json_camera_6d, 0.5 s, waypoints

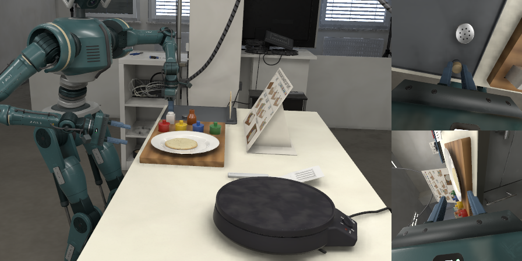R -260 15 1610, 96 21 21, -26 93 27, 50. L -118 -87 2071, -2 95 31, -8 30 -95, 21. Base. Camera 1432, 3 -95 -30
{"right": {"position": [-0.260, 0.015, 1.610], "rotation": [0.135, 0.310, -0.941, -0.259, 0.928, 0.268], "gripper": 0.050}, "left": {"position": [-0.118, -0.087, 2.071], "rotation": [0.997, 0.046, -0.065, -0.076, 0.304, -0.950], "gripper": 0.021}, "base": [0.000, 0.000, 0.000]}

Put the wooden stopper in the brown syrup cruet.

{"right": {"position": [-0.260, 0.015, 1.610], "rotation": [0.135, 0.309, -0.941, -0.258, 0.928, 0.268], "gripper": 0.050}, "left": {"position": [-0.109, -0.148, 2.041], "rotation": [0.997, 0.045, -0.065, -0.075, 0.304, -0.950], "gripper": 0.001}, "base": [0.000, 0.000, 0.000]}
